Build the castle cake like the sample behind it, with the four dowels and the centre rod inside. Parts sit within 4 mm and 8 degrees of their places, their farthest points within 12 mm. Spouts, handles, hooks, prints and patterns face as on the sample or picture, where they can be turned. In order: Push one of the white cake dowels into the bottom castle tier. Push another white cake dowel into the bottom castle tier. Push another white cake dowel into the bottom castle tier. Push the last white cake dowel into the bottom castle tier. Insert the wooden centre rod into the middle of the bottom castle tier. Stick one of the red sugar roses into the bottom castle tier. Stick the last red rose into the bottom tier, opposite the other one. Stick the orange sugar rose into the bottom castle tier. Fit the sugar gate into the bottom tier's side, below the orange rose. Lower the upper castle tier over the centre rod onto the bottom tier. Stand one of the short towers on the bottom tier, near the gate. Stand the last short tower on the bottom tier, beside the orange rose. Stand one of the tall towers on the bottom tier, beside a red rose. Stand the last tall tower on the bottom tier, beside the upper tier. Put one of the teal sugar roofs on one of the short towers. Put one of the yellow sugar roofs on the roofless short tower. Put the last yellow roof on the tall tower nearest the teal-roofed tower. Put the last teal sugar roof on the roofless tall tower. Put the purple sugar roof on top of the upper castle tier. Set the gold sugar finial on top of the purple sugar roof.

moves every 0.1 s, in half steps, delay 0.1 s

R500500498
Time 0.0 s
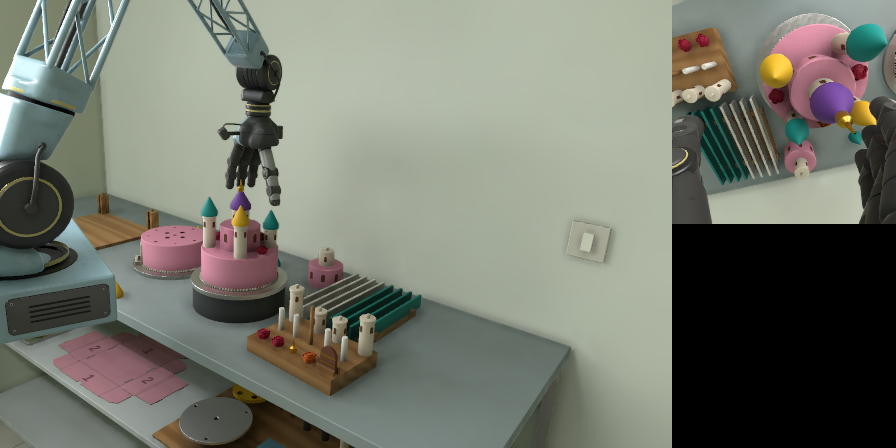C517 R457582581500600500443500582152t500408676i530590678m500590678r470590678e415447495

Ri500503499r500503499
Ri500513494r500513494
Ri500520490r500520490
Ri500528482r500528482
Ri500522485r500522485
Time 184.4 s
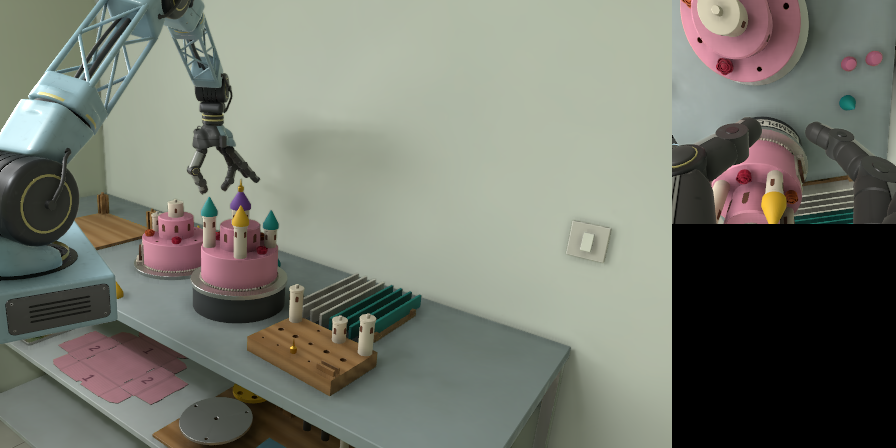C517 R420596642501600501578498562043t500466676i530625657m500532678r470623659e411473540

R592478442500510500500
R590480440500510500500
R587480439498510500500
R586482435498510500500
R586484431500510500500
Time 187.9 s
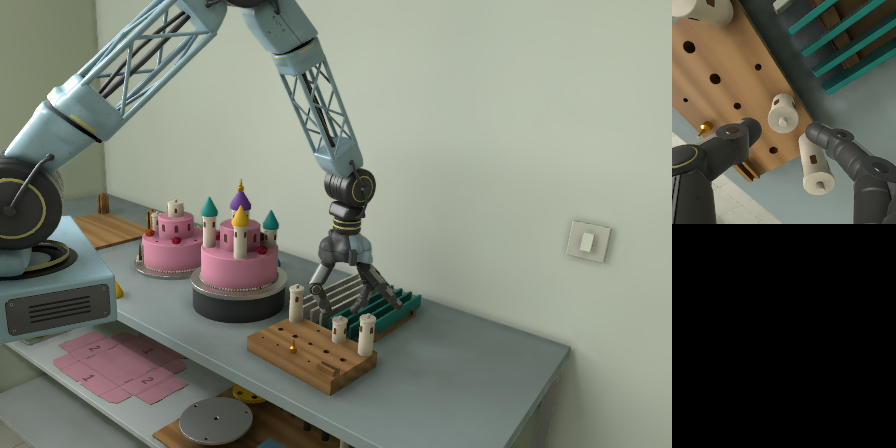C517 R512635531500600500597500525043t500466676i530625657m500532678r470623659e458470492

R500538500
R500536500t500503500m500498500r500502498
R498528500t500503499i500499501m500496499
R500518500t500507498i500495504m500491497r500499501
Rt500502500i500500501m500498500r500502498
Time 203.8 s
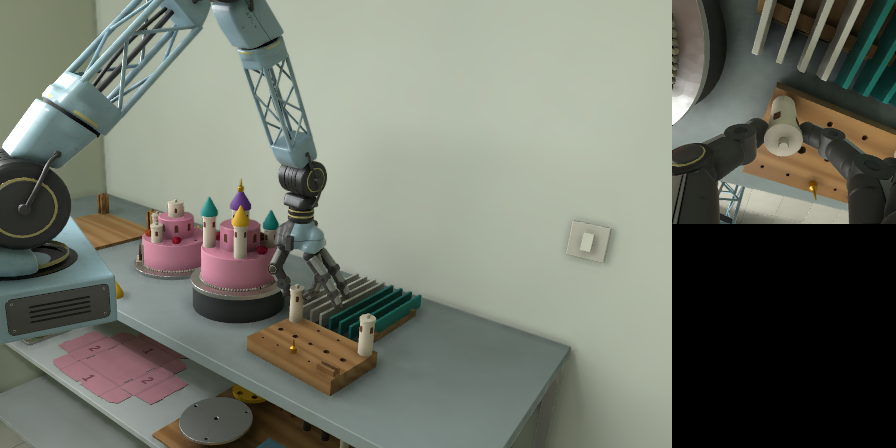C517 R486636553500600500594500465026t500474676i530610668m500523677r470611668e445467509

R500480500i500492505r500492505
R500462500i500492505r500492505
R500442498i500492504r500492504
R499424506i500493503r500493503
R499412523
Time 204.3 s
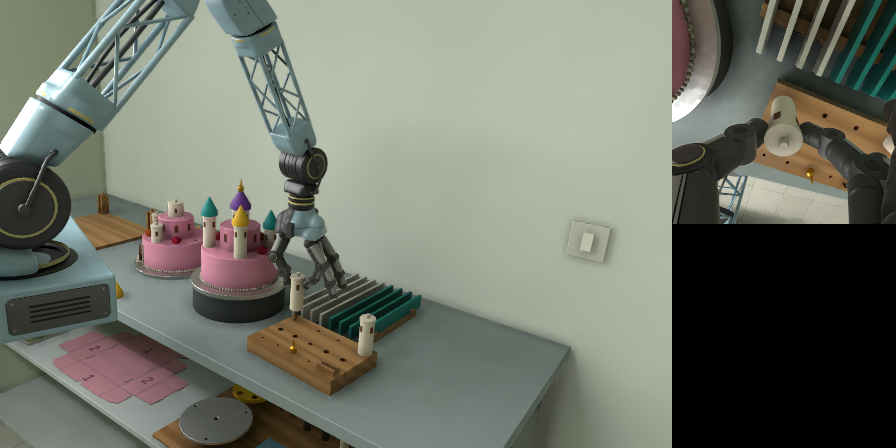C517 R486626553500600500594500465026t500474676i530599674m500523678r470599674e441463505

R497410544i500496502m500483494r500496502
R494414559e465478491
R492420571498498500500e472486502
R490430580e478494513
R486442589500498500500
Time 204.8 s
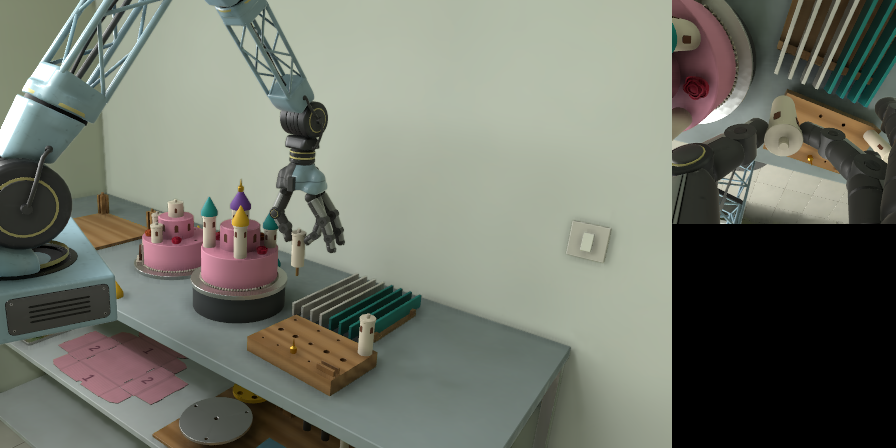C517 R485603567500600500594500465026t500474676i530594676m500523678r470595676e431455501

R483454595500498500500
R478462599500498500500
R472470600500496500500
R468476601
R464484600502496500500
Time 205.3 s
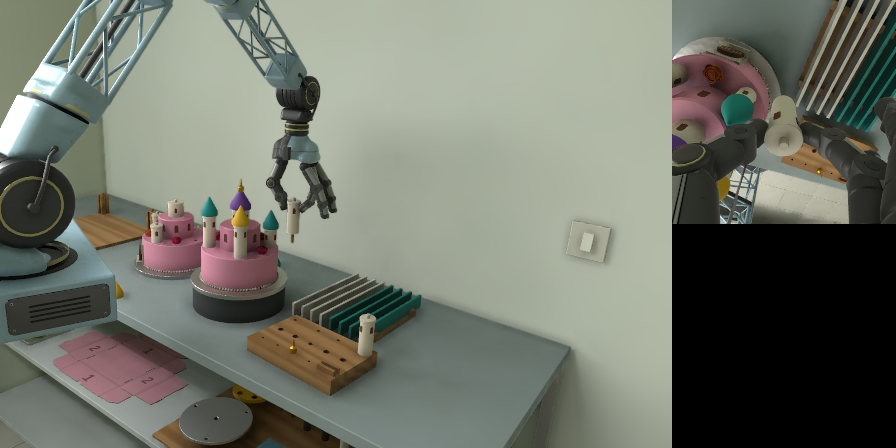C517 R479592593500600499595500468026t500474676i530594677m500523678r470594676e427458510

R459490598502496500500
R453494596500496500500
R448496593500496500500
R444498592502496500500
R439502588502496500500e487532548
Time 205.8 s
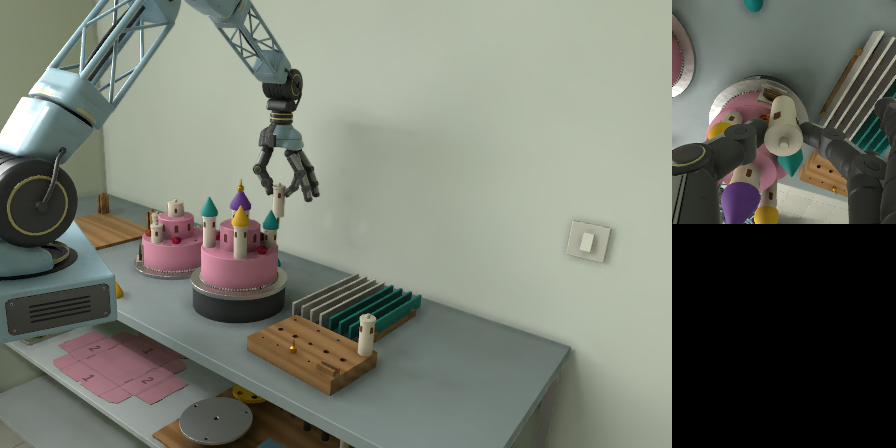C517 R465590622500600499596500471026t500474676i530594677m500523678r470594676e424467528

R434504583e486532548
R431506580502496500500
R424508577
R421510574502496500500
R418514568500496500500
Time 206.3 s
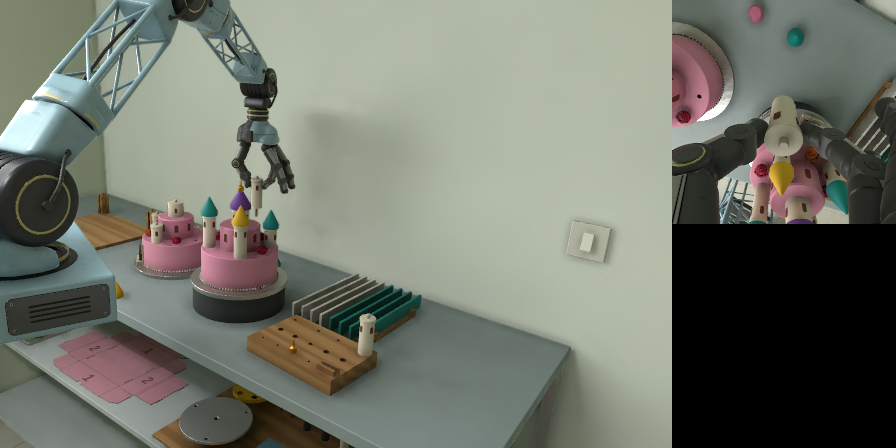C517 R447592642500600500597499474026t500474676i530594677m500523678r470594677e419474539

R417516562500496500500
R412518559
R411522555502496500500
R409526552
R408528548
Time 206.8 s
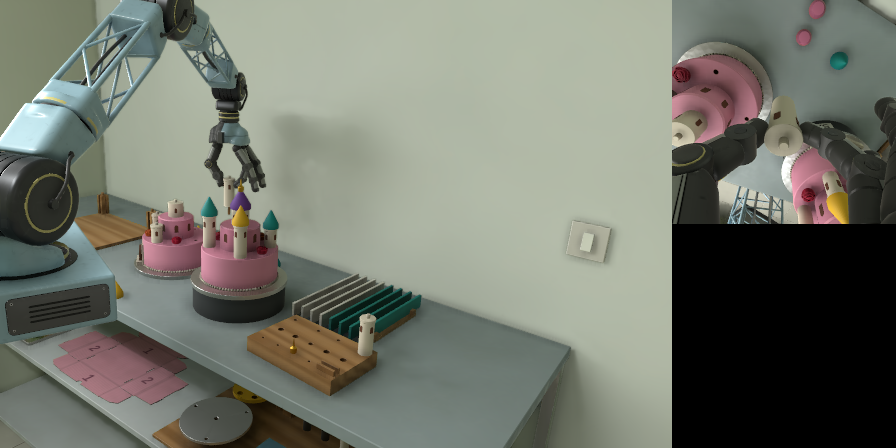C517 R421598660501600499597499478026t500474676i530594677m500523678r470594677e407485553

R407530544500498502500e467536536
R412532539e468534531
R419536531502498500500e465532530
R437532523502498500500e472526522
R464526512
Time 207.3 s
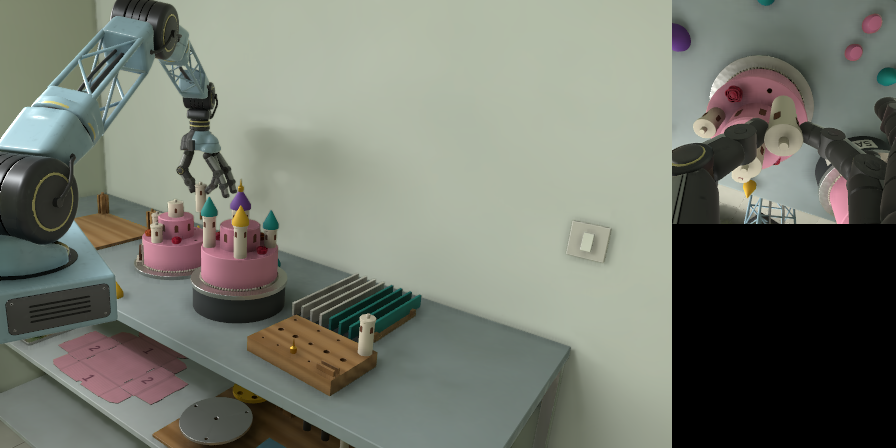C517 R400606669501600499598499479026t500474676i530594677m500523678r470594677e399493561

R487518505
hold
hold
hold
hold
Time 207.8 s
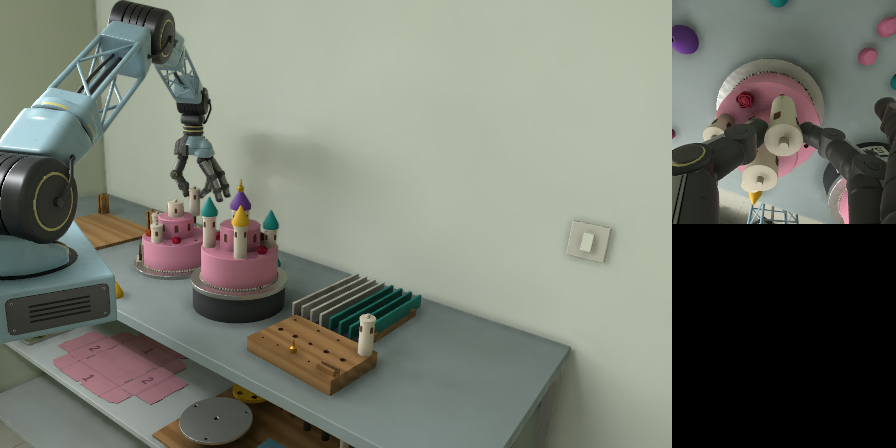C517 R397610670500600500598499479026t500474676i530594677m500523678r470594677e397496563

hold
R497504496
R495510495502500500500
R495514497
R498514500
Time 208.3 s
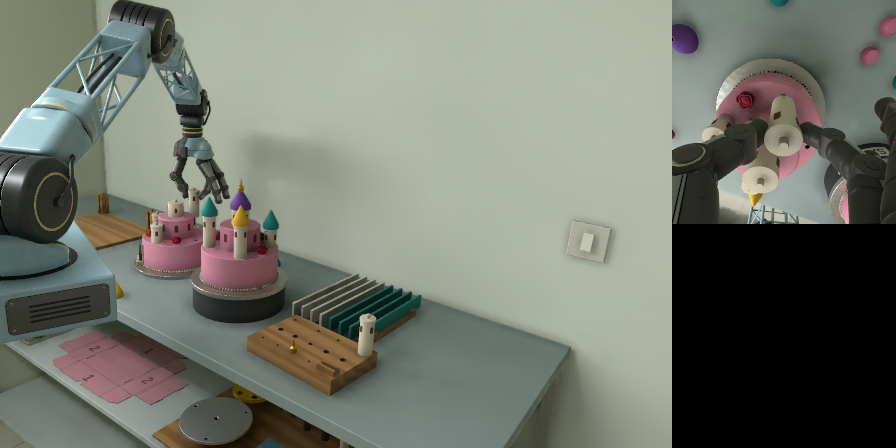C517 R396611669501600501598500479026t500474676i530594677m500523678r470594677e396495563

R500514500
R502514500
R500512498
R500512500
R500508500
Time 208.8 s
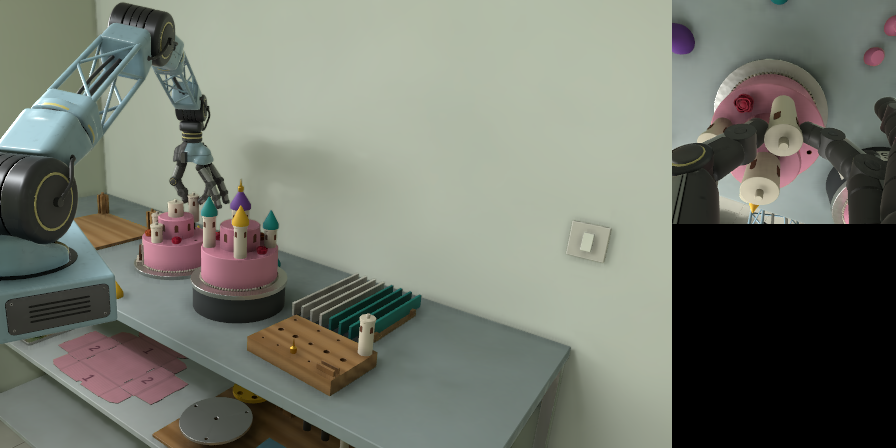C517 R396615670501600501598500479026t500474676i530594677m500523678r470594677e396497564

hold
hold
R500514500
R500528500
R500538500
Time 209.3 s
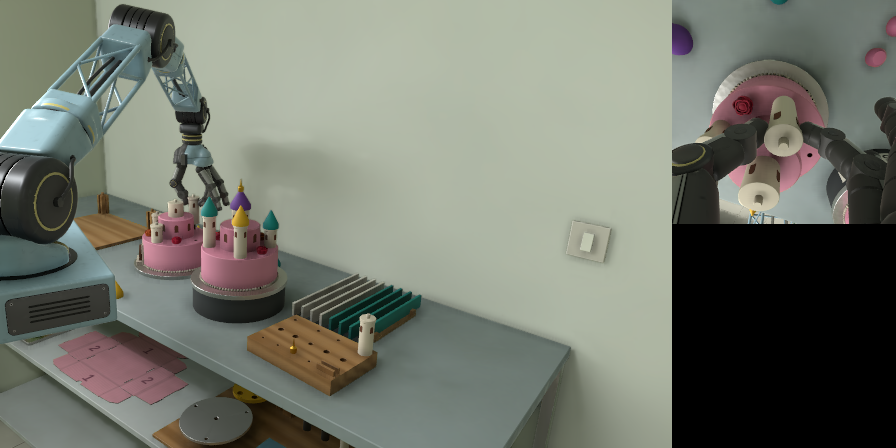C517 R396617670501600501598499479026t500474675i530594677m500523678r470594677e396498564

R500536500
R500522498
hold
Rt500512496m500480493
hold
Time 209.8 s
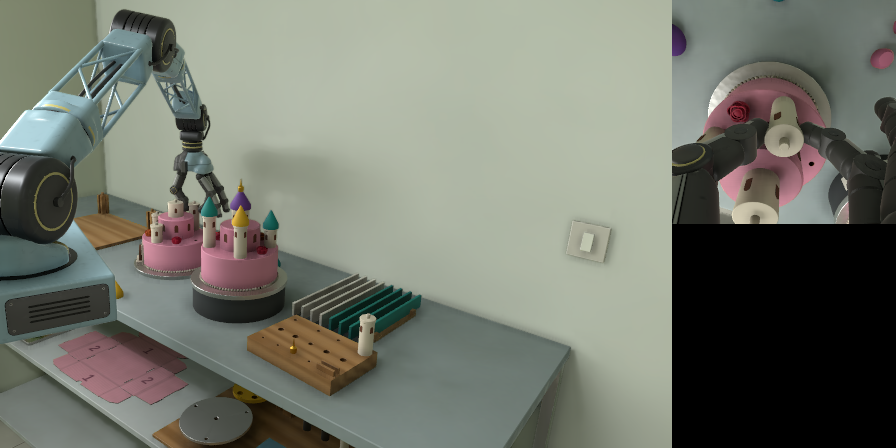C517 R396622670501600501598499479026t500474675i530594677m500523677r470594677e396500566

Rt500509497m500485495
R500504498t500503499m500495499
R500500500t500499500m500501500
hold
Rt500499500
R500500498t500499500m500501500
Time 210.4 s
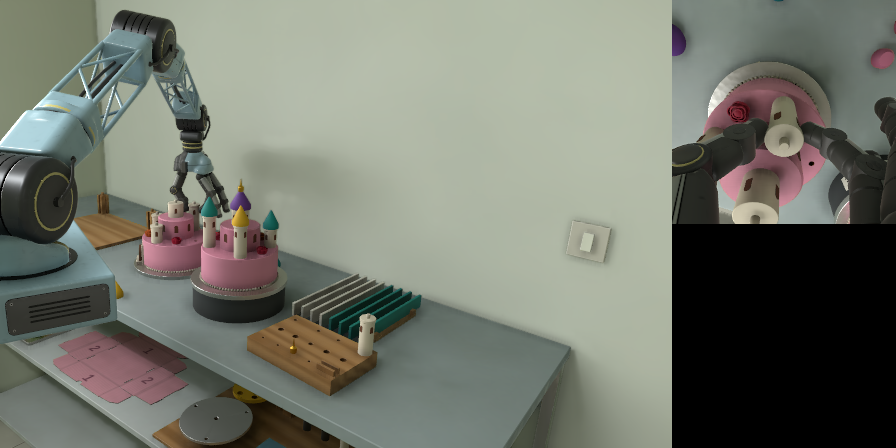C517 R396622670501600501598499479029t500473675i530594677m500525678r470594677e396500566

Rt500497500m500502500
Rt500493500i500510495m500506500r500510495
Ri500519490m500506500r500519490
Rt500496500i500523486r500523486
R500498500m500502500
R500486500i500512491r500511491
R500472500i500508493r500508493
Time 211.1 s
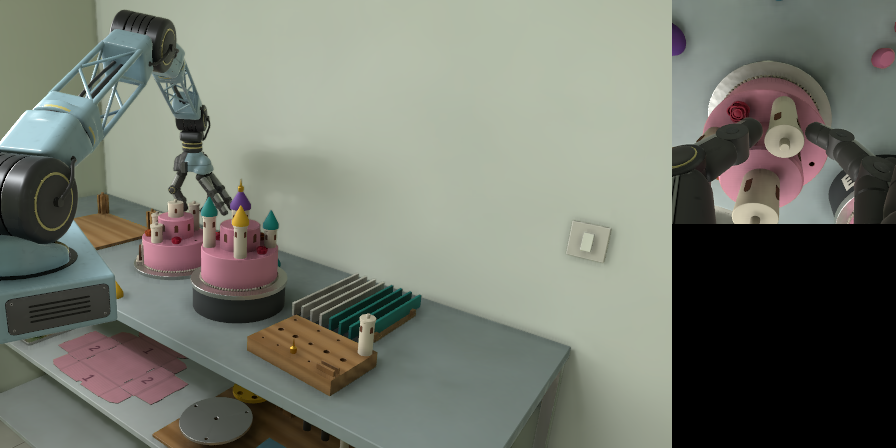C517 R396622670501600501598500479042t500466675i530617663m500532678r470617663e396500565

R500450498i500506495r500506495
R503436495
R521434485500496498500
R541440471500494498500r500501499
R562448454498492500500
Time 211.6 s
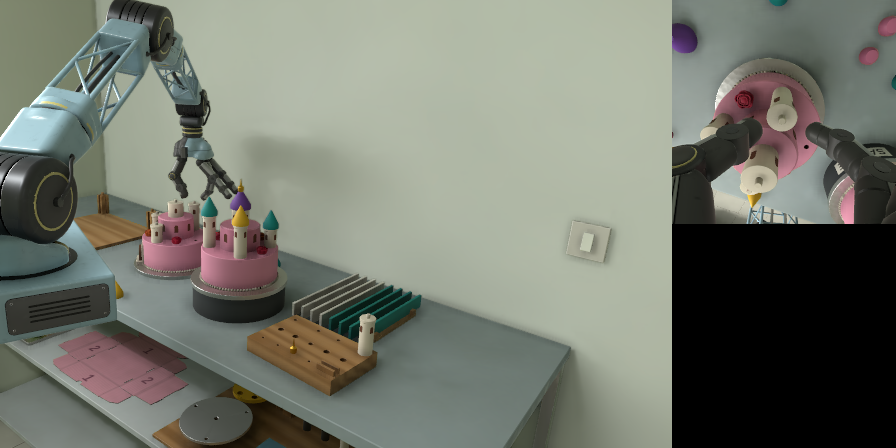C517 R398609669501600501598499481042t500466675i530625657m500532678r470624657e396493561

R576452443498488502500
R583456438498486500500
R583460436500486500500e550452445
R580466434500484500500
R583470429498482500500
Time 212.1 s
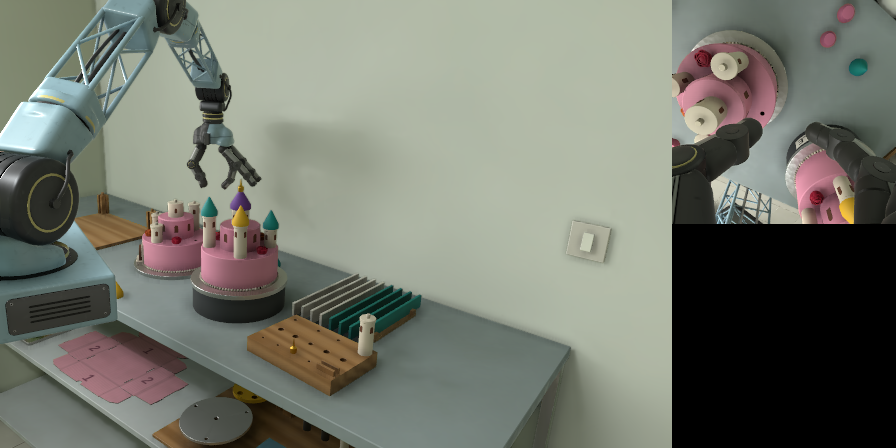C517 R420596652501600501600499493042t500466675i530625657m500532678r470625657e410477545

R581472428498482500500
R579476428498482500500
R581480428498480500500
R582484425498478500500
R580488424498478500500
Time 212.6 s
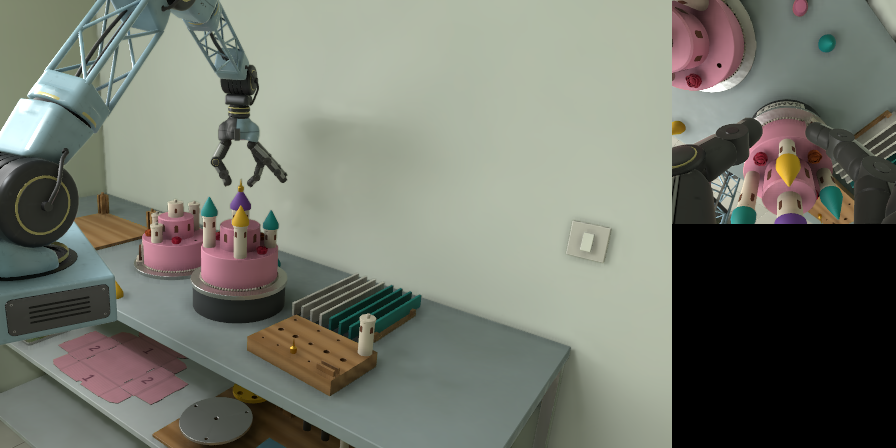C517 R439590635501600501600499509042t500466675i530625657m500532678r470625657e417468533

R577490420498478500500
R577494420500478500500
R577498420500478500500e536480446
R575502419498478500500e536484447
R575504417498478500500
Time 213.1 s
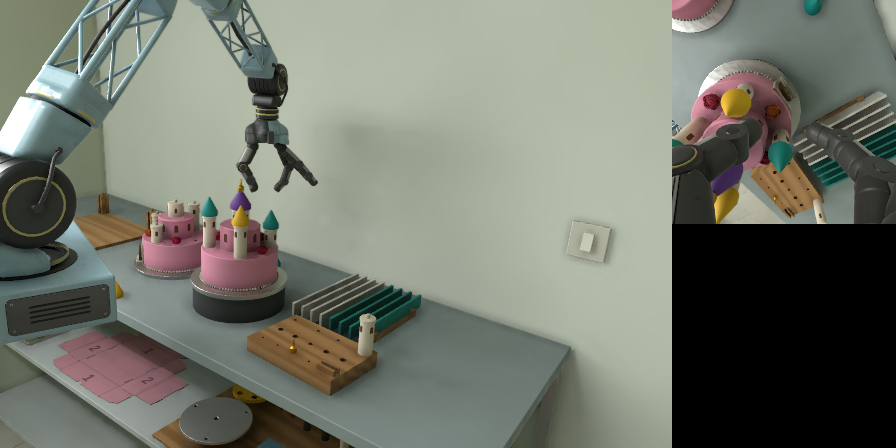C517 R463588611500600501595499532042t500466675i530625657m500532678r470625657e428461515

R572508415498476500500
R570512416498476500500
R570516416500478500500
R568518414500478500500
R565520413498478498500
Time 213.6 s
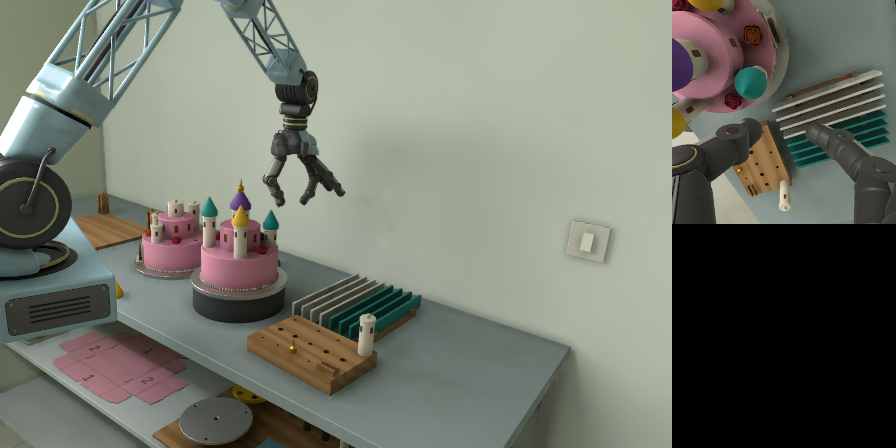C517 R480590591500600501586500550042t500466675i530625657m500532678r470625657e434458504

R564524415498478498500
R562528414498480500500
R561530412500480500500e535504454
R559532412500480500500
R557534412500482500500
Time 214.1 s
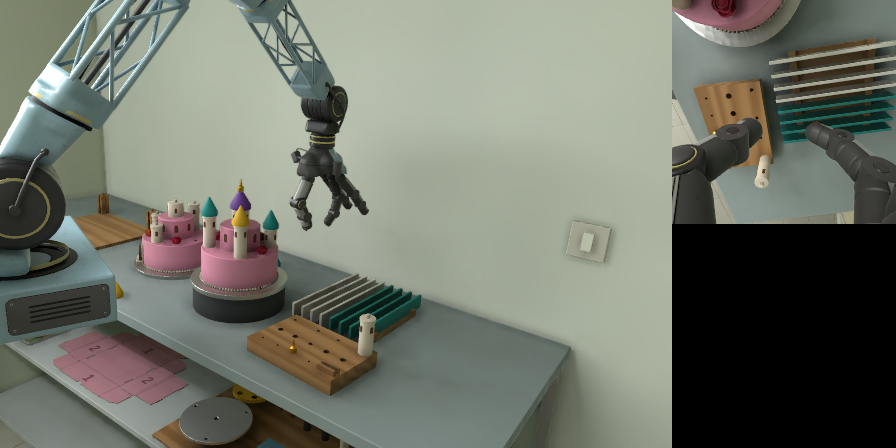C517 R497597568500600500574500567042t500466675i530625657m500532678r470625657e442458493

R555538413500482500500
R555540413498482498500
R553542411498484500500
R549546414500486500500
R549546412500486498500
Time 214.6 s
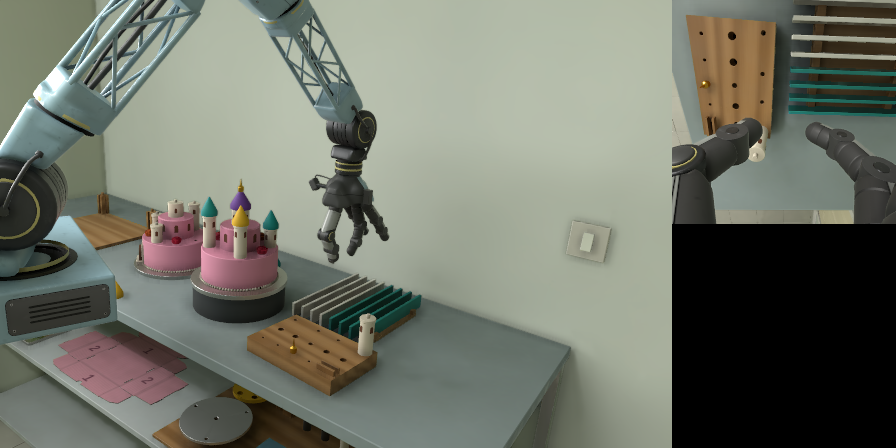C517 R513608544499600500562500579042t500466675i530625657m500532678r470625657e452461482

R547548412500486498500
R543548422500490500500e540526459
R535548431500492500500e540526465
R523540454e526520480
R512528477500498498500e517514494
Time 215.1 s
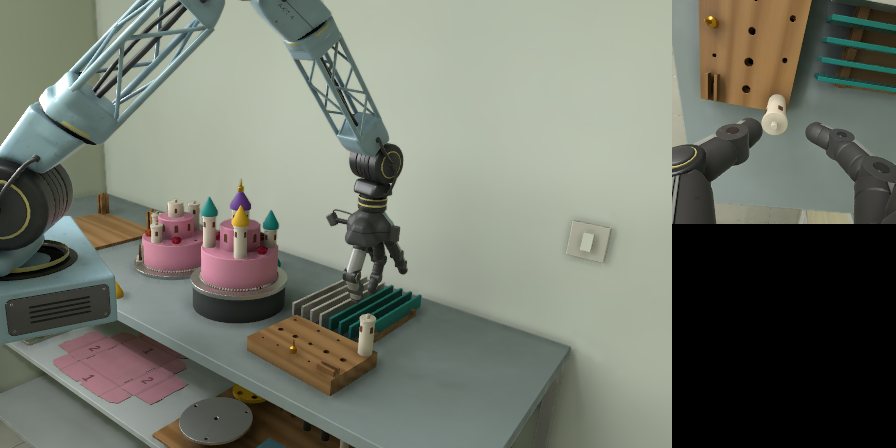C517 R525621522499600501552500585042t500466675i530625657m500532678r470625657e462468471

R505514493498498498500
hold
R500500498500500500500
hold
hold
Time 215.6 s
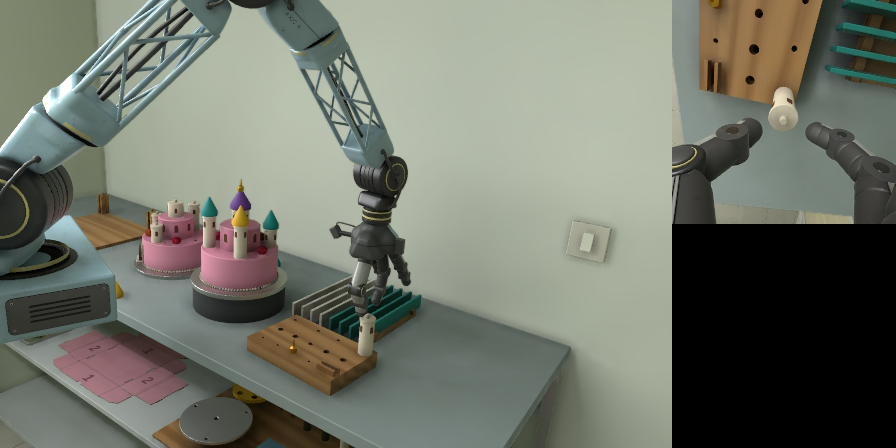C517 R526625519500600500551500586042t500466675i530624657m500532678r470625657e465470471

R500506502
R500514502
R500526502
R500534502
R500538502
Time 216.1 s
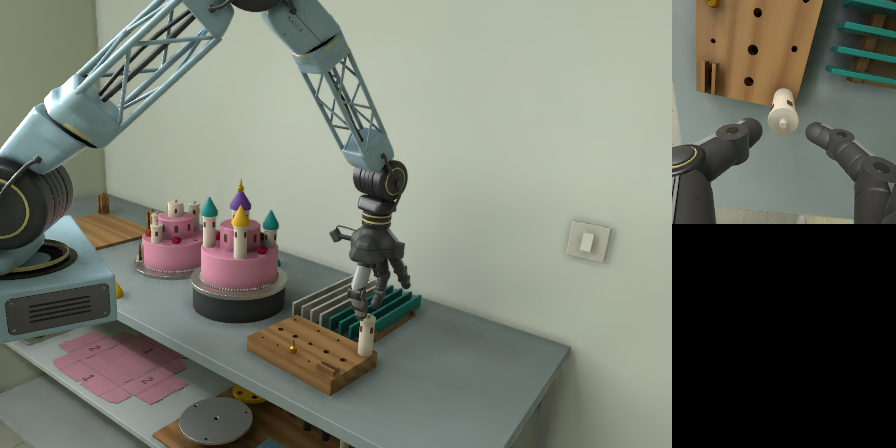C517 R526629519500600500551500586042t500466675i530624657m500532678r470625657e467472472

R500536500t500501500m500499500
R500528500m500498500r500500501
R500518500t500506499i500498502m500490498r500496504
Rt500502500i500500499m500498500r500499500
Rt500504500i500499500m500494499r500499501
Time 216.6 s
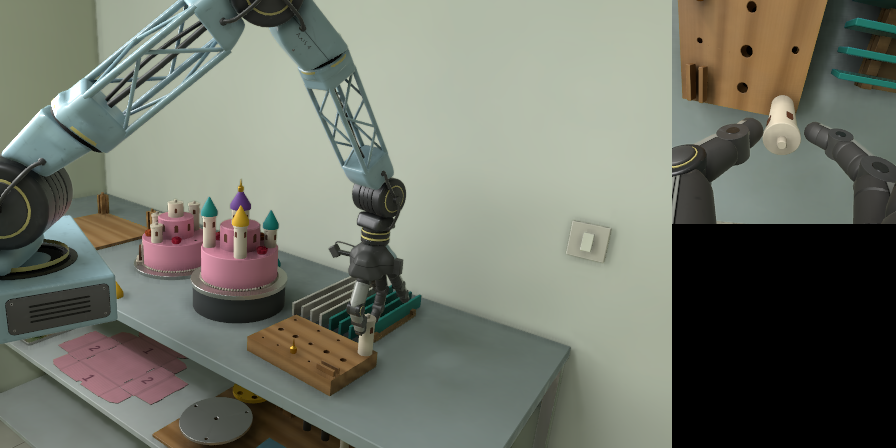C517 R526636519500600500551500586038t500468675i530624657m500529678r470625657e470476474

Rt500499501i500501499m500501501r500502498
Rt500503501m500497501
Rt500504501m500497501
Rt500505500
Rt500502499m500497499
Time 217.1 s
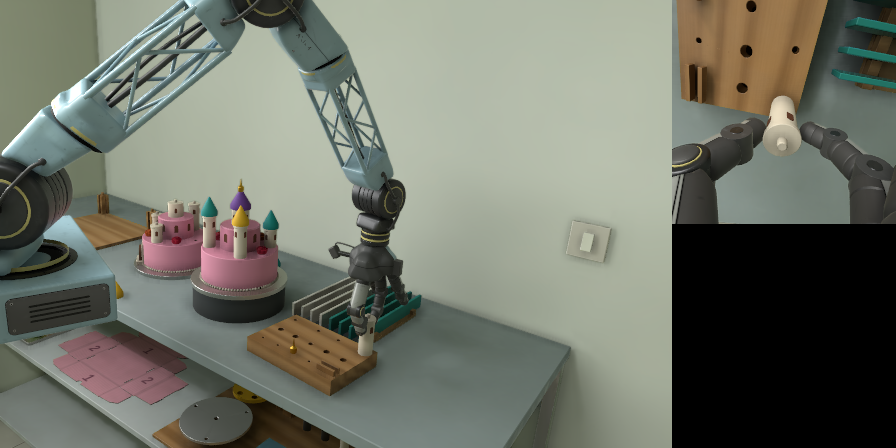C517 R526636519500600500551500586031t500471676i530622660m500525678r470622659e470476474

Rt500507497i500499500m500488496r500499500
Rt500512495i500495504m500480492r500495504
Ri500492506r500492506
Rt500513496i500493505m500480493r500493505
Rt500513496i500495503m500479492r500496503
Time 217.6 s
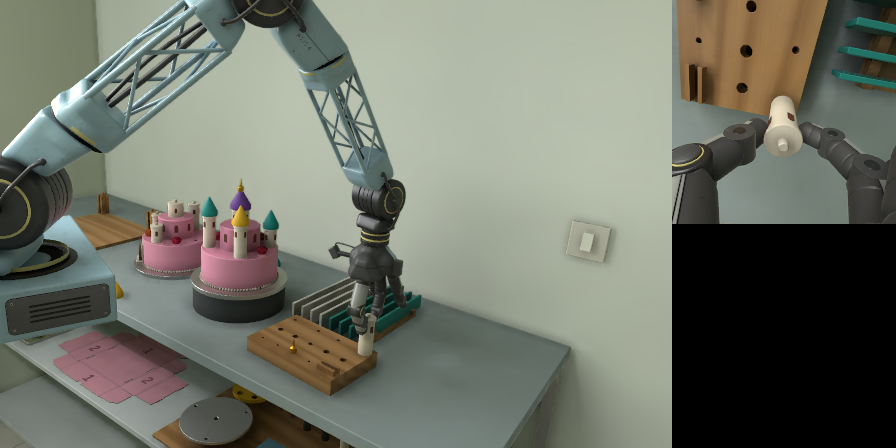C517 R526636519500600500551500586026t500474675i530612667m500523677r470612667e470476474

Rt500514496i500499501m500478492r500499501
R500498500m500479492
R500486500i500503498r500501499
R500470500t500513496
R498452500
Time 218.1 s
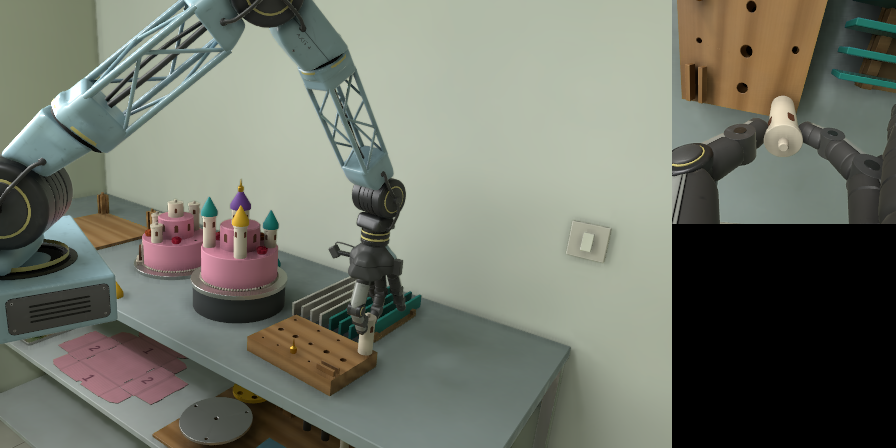C517 R526635519500600500551500586026t500474675i530608671m500523677r470608670e470475473

R498438502t500512496i500501499m500480493r500497502
R494438520m500481493r500495503
R488446541
R478460572500502500500r500498501
R473466594500504500500r500498501
